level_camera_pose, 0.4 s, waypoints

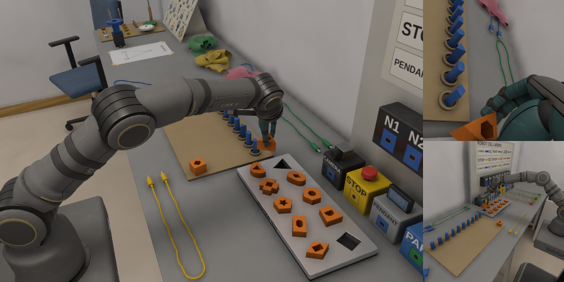R 110 539 788, 0 100 -1, 33 1 94, 28, tips 12 15 104, 21 55 106, 5 56 105. Base. Camera 635, -4 56 82, 100 7 0
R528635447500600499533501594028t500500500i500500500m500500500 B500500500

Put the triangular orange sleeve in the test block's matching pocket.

R537643442501600500518499598013t502517496i497489497m500493498
